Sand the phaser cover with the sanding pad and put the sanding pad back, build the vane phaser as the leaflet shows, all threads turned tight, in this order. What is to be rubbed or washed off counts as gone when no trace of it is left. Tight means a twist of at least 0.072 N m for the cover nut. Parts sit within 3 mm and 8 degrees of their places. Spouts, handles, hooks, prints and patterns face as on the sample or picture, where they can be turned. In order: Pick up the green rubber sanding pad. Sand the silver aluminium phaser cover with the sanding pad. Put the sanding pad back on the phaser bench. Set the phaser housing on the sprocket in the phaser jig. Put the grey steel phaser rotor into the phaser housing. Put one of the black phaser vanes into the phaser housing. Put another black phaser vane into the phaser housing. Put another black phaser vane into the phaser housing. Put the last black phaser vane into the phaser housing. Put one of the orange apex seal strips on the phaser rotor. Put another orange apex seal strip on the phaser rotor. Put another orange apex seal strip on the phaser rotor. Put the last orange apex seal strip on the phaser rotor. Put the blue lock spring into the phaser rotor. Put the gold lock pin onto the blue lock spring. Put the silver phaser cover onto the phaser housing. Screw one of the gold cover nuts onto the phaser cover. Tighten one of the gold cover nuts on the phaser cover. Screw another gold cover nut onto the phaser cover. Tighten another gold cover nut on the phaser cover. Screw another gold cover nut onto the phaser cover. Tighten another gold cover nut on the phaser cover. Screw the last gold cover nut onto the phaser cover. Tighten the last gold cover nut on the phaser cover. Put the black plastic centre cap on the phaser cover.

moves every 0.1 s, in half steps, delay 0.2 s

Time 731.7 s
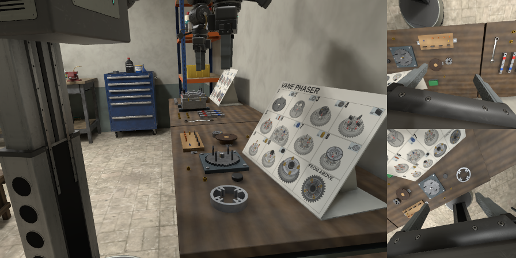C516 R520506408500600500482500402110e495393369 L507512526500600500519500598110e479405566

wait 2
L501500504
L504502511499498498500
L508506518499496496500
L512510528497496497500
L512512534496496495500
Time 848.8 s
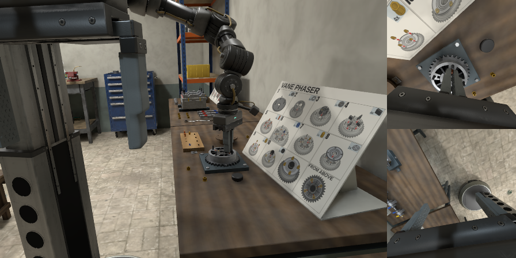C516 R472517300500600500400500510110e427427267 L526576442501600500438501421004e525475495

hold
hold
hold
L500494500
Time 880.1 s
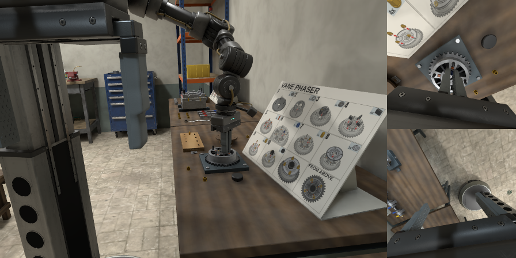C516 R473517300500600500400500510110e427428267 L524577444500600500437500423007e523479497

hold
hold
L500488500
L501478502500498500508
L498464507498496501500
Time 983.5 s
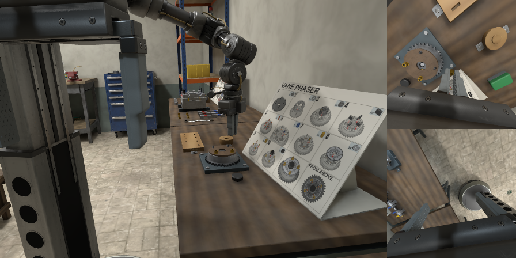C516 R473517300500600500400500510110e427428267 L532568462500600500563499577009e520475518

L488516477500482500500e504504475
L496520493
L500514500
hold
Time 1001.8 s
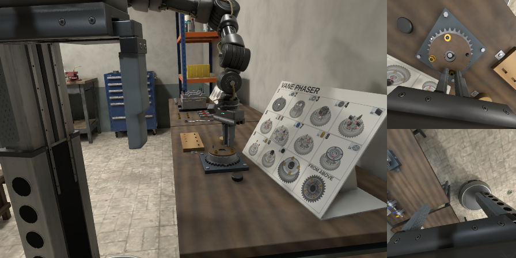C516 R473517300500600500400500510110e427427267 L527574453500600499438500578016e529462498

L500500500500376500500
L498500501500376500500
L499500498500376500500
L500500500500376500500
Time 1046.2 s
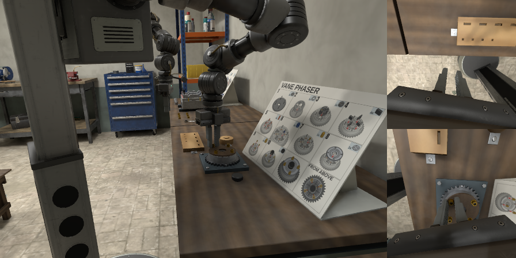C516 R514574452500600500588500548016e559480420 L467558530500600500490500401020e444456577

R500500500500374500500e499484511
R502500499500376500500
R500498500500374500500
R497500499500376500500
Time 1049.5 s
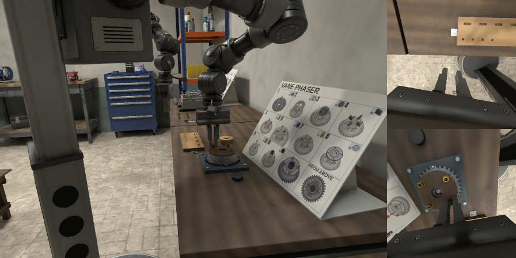C516 R514574453500600500400500491009e559476423 L467558530500600500490500400020e444456577

R500500500500546500500
R500500500500572500500
R502500499500602500500
R502500499500618500500e500508494
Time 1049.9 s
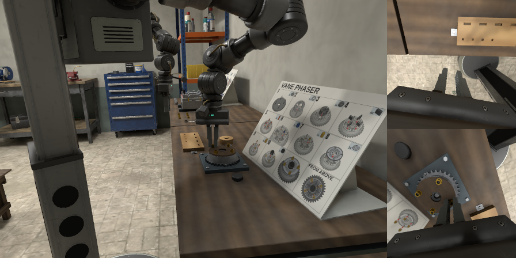C516 R514574453500600500403500523009e559478422 L467558530500600500490500401020e444456577

R502500499500622500500
R502500499500622500500
R502500499500624500500
R502500499500624500500e500500500
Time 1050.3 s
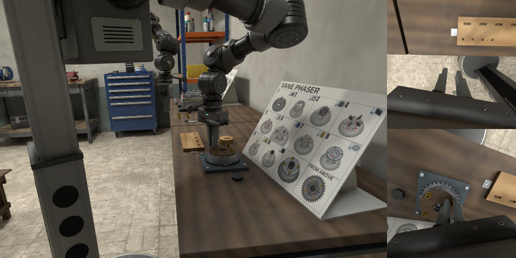C516 R514574453500600500450500587009e559480421 L467558530500600500490500400020e444456577

R502500499500624500500e498484513
R502500499500622500500
R502500499500622500500
R502500499500624500500
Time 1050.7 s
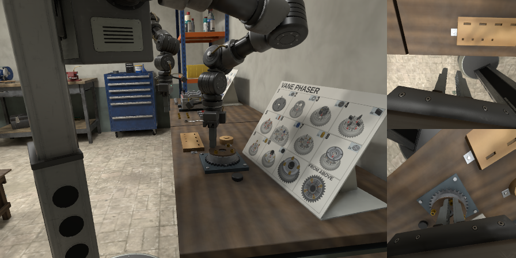C516 R514574453500600501533499594009e559480420 L467558530500600500490500400020e444456577

R502500499500616500500e497506499
R502500499500592500500e500490506
R502500499498562501500e499480515
R502500499498544501500
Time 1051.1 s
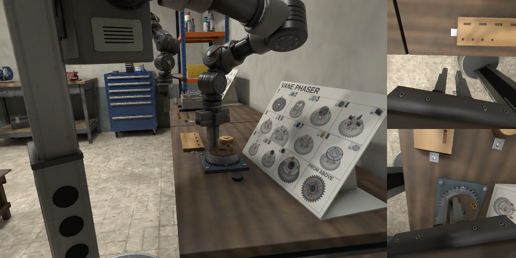C516 R514575453500600501592500539009e559482420 L467558530500600500490500401020e444456577

R502500499500542500500
R502500499500540500500
R502500499500546500500
R502500499500572500500
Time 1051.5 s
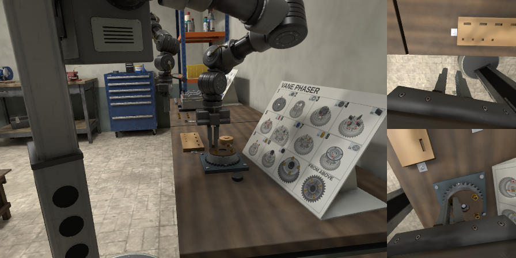C516 R514575453500600500600500507009e559480421 L467558530500600500490500401020e444456577

R500500500500594500510e499506496
R500500500500570500507
R500500500500530500500
R499500498500506500500
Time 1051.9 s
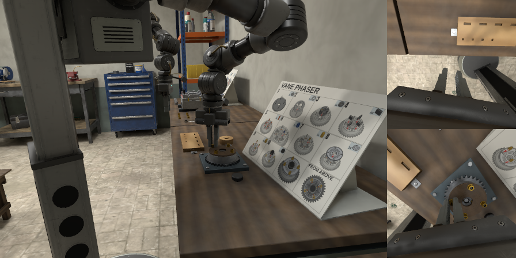C516 R514575453500600500590500457011e559482420 L467558530500600500490500401020e444456577

R499500498500492500500
R499500498500452500500
R500500500500406500500
R500498500500380500500e499486511
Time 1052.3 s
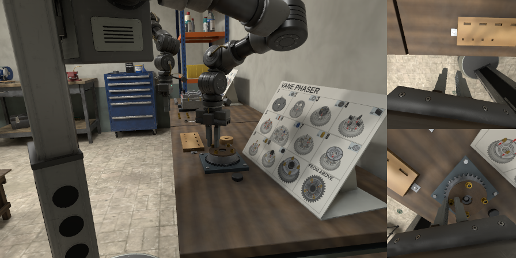C516 R514575453500600500590500456016e559482420 L467558530500600500490500400020e444456577

R500500500500376500500
R498500501500376500500
R498500501500376500500e500484513
R500498500500376500500
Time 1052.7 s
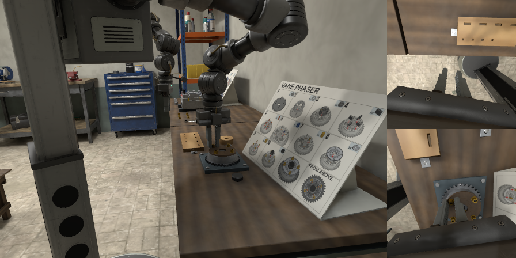C516 R514575452500600500594500535016e559480421 L467558530500600500490500401020e444456577

R502500499500380500500
R500500500500408500500
R500500500500438500500
R500498500500456500500
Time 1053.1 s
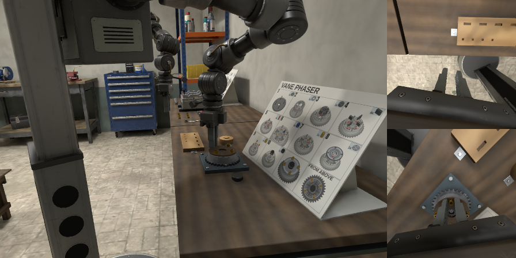C516 R514575453500600500536500593016e559477423 L467558530500600500490500401020e444456577

R500500500500460500500e500490506
R500500500500460500500
R500500500500454500500
R500500500500426500500
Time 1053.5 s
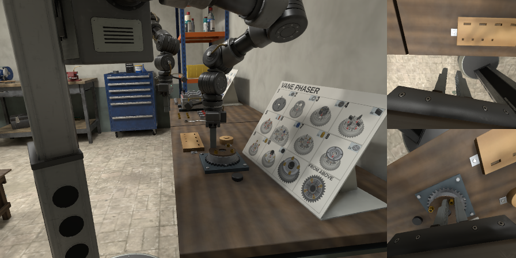C516 R514575453500600500504500600016e559476424 L467558530500600500490500401020e444456577

R500500500500396500500
R500498500500380500500e498484511
R499500498500378500500
R499500498500376500500
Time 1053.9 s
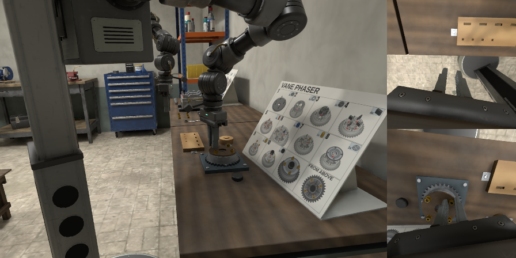C516 R514575453500600500449500586016e559474425 L467558530500600500490500400020e444456577

R500500500500376500500e498486511
R500498500500376500500
R498500501500376500500e501504497
R500500500500376500500
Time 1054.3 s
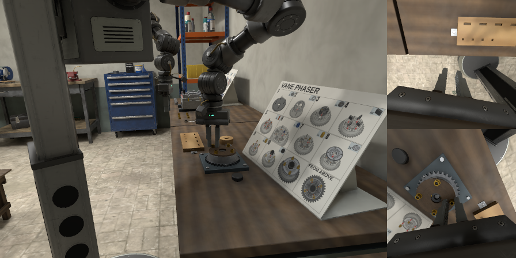C516 R514575453500600500401500517016e559471427 L467558530500600500490500401020e444456577

R500500500500376500500
R500500500500376500500
R499500498498376501500e501502497
R500500500498376501500
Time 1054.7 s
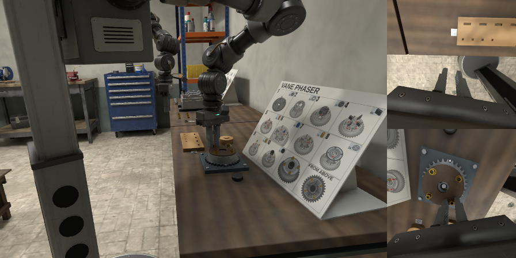C516 R514574453500600501424501435016e559471427 L467558530500600500490500401020e444456577

R500500500500384500484
R500500500500424500500
R499498498500468500500
R500498500500494500500
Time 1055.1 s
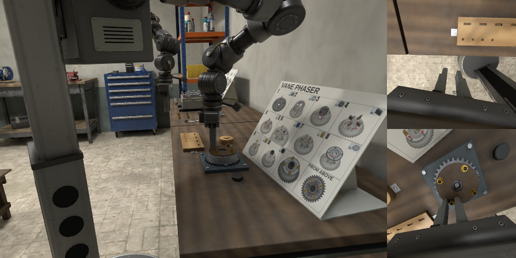C516 R514575453500600500495500400013e558471428 L467558530500600500490500400020e444456577

hold
hold
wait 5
R500496500500550500500
R500498500500600500500
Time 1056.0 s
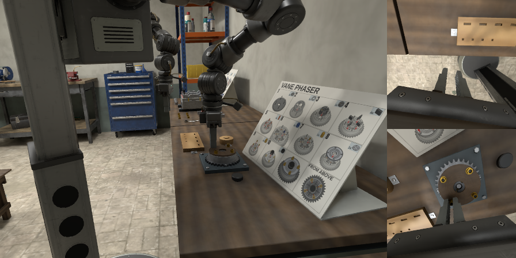C516 R514575453500600500502500400009e558470428 L467558530500600500490500401020e444456577

R500498500500626500500
R500498500502626499500
R500498500502626499500
R500498500500626500500e503508490
